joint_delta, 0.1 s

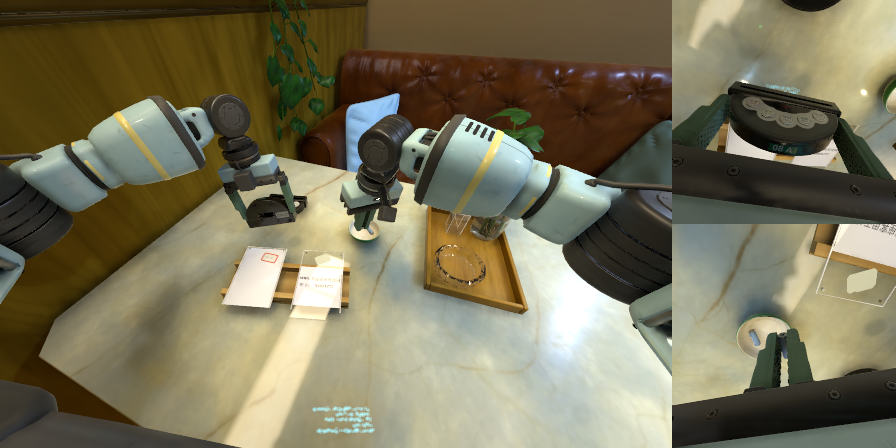R joints 123 10 -86 74 85 -85 34, 602 3 92, 11 11 -99, -49 87 4, 9. L joints 122 38 -82 77 99 -93 46, 601 226 108, -10 -20 -97, 14 -97 19, 107. Torso joints 295. Base. Head 8 45. Camera 229 11 458, 70 10 -70, 14 -99 0

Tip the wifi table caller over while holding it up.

R499524508557493512442491 L490507512520522506550490 B500500500
